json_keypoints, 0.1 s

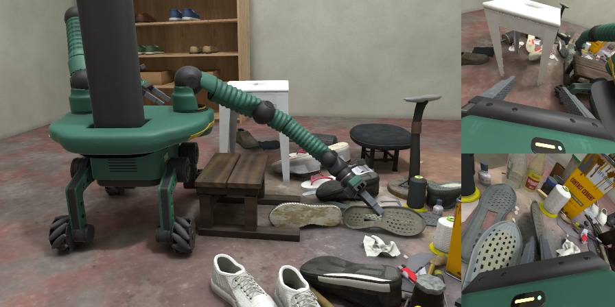R -57 -883 63, -53 -62 -59, -79 10 60, 11. L 448 3 391, 0 -82 -58, -100 1 -1, 110. Base. Camera -1319 -466 687, 95 8 -30, 8 -100 -3
{"right": {"points": [6.1, -809.2, 133.8, -44.7, -884.6, 54.0, -69.3, -881.4, 72.7]}, "left": {"points": [447.3, 100.9, 460.6, 382.6, 3.4, 390.3, 512.6, 2.5, 392.1]}, "base": [0.0, 0.0, 0.000]}

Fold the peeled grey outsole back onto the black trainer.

{"right": {"points": [0.1, -813.9, 144.7, -51.9, -885.7, 62.4, -76.1, -880.2, 78.2]}, "left": {"points": [447.3, 101.1, 460.3, 382.6, 3.5, 390.2, 512.6, 2.6, 392.1]}, "base": [0.1, -0.1, 0.000]}
